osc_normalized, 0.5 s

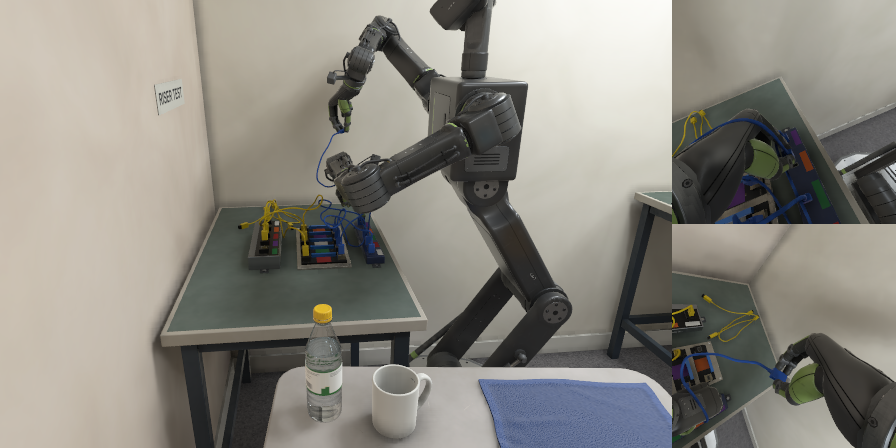R 349 -215 337, -16 -7 -98, 63 -78 -4, 12, tips 15 34 124, 23 61 125, 6 61 125, -10 43 56, -22 42 51. L 295 -129 86, -34 -3 -94, -6 100 -1, 0, tips 15 -35 124, 16 -53 126, 6 -45 63, -10 -43 56, -22 -41 51. Base. Camera 427 1213 553, -4 -94 -35, -100 4 -1

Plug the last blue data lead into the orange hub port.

[0.001, 0.005, -0.002, 0.000, 0.000, 0.000, 1.00, 0.000, 0.000, 0.000, 0.000, 0.000, 0.000, 0.000, 0.000, 0.000, 0.000, 0.000, 0.000, 0.000, 0.000, 0.000, -0.001, 0.013, -0.076, -0.068, -0.009, 0.056, 0.99, 0.000, 0.000, 0.000, 0.000, 0.000, 0.000, 0.000, 0.000, 0.000, 0.000, 0.000, 0.000, 0.000, 0.000, 0.000, 0.000, 0.000, 0.000]
